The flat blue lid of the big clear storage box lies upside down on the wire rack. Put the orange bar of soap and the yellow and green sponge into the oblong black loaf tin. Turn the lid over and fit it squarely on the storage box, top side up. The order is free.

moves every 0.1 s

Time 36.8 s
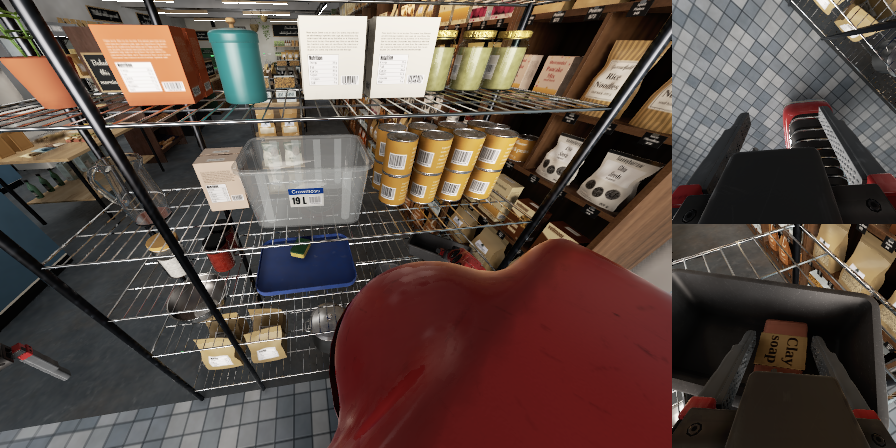C539 R620680422523561576592511463064e576633329 L358630280500600500560500580080e385566239

R499476495
R497467493
R495459490500499499500
R488460486500499499515
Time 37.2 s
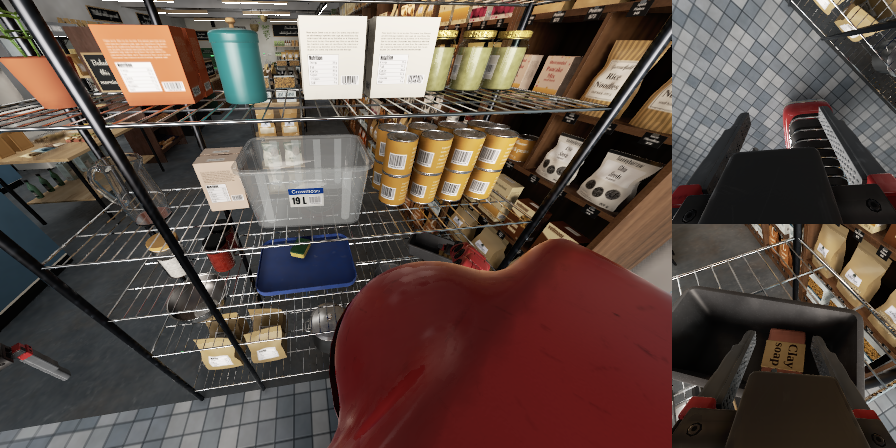C539 R619670420523561576592511463064e572633329 L358630280500600500560500580080e385566239

R476469484500497498500
R463479482500496498500
R449493481500494497500
R441500481499494497500
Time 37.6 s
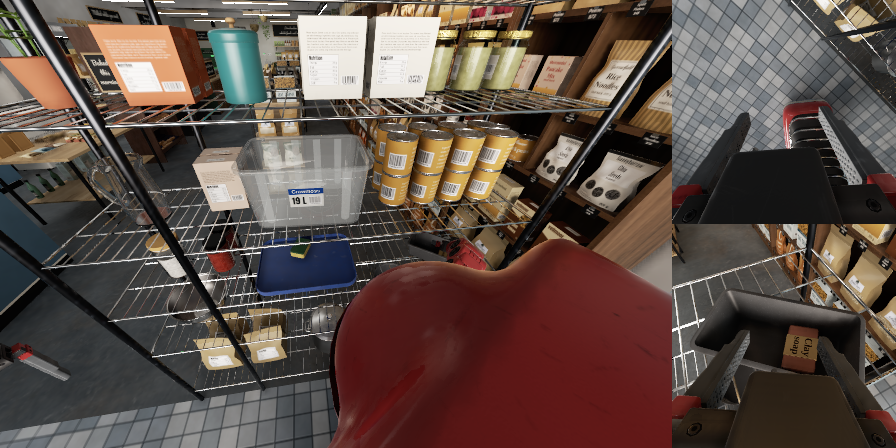C539 R607662414521560577594509467079e559635329 L358630280500600500560500580080e385566239

R436506482498493497500
R435507484497493497500
R434507486496493497500
R433508487495493498500
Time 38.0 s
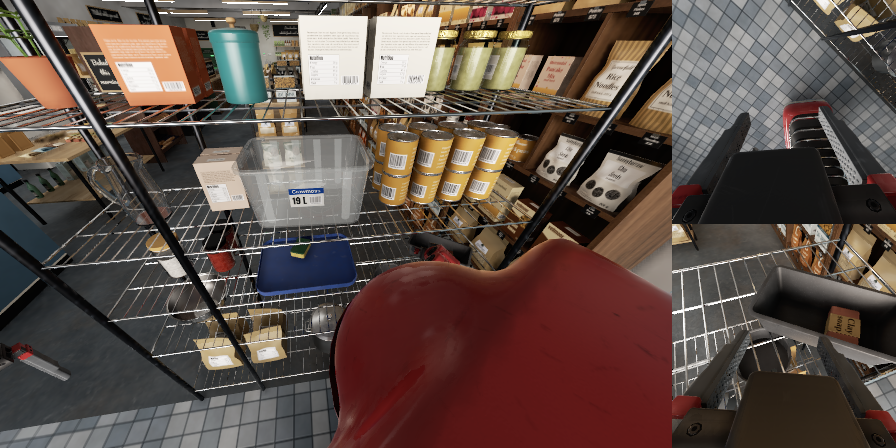C539 R585664408517562577597504475079e539641326 L358630280500600500560500580080e385566239

R432508488494493499500
R433508489494493499500
R433507489494493499500
R433508489494492500500
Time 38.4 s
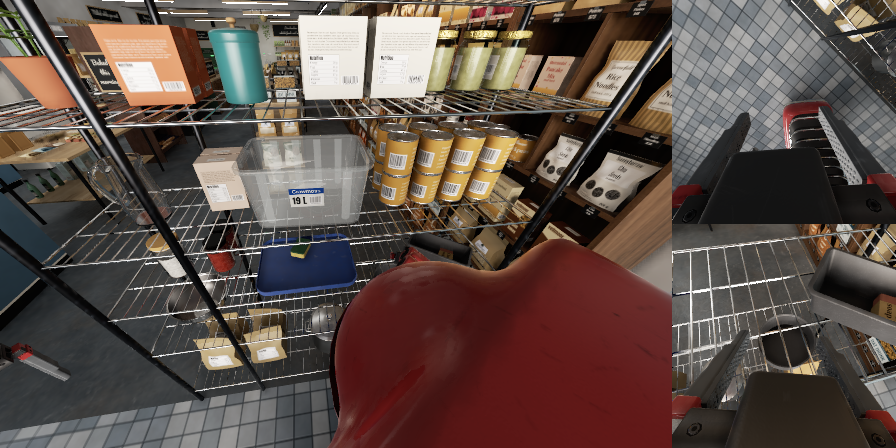C539 R564666405513566574598502481079e522643323 L358630280500600500560500580080e385566239

R433508488494492500500
R433508488494493500500
R432508488493493500500
R432507487493493500500
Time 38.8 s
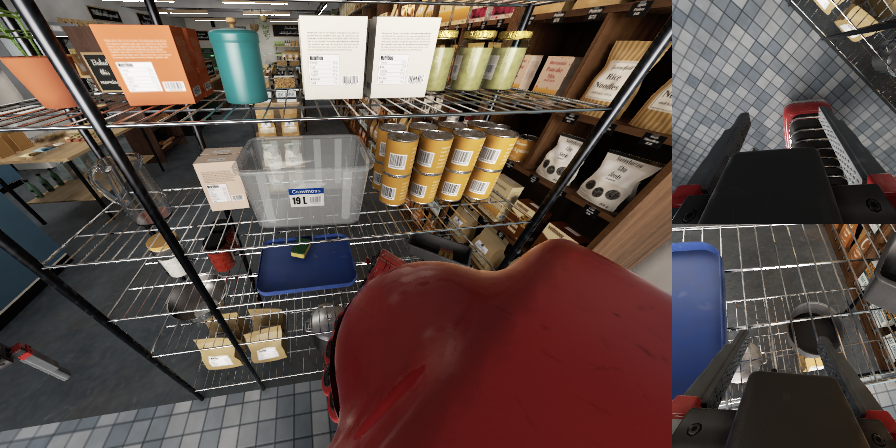C539 R537670401506572569600500491079e508645318 L358630280500600500560500580080e385566239

R433506486494492500500
R433506486494492500500
R434506485494492500500
R434506484494493500500
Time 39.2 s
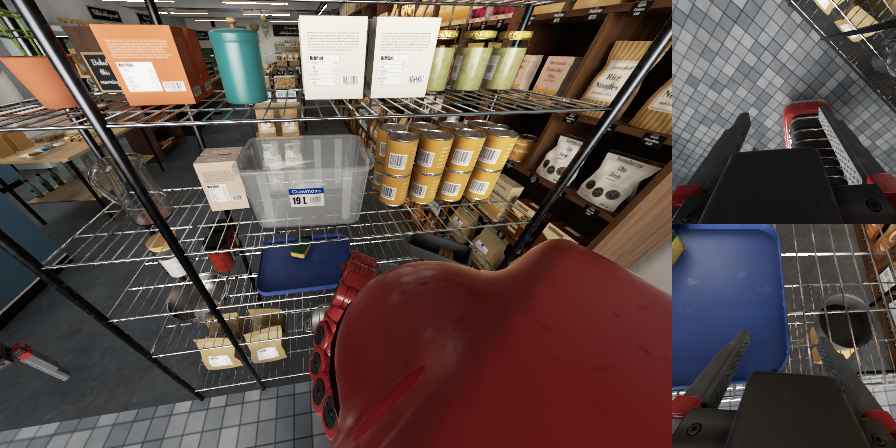C539 R517672397501576565600500499079e496645314 L358630280500600500560500580080e386566239

R434506483494493500500e462493487
R435505483494493500500e457487487
R437504484494493500500e454482486
R442503484495493500500e460483487
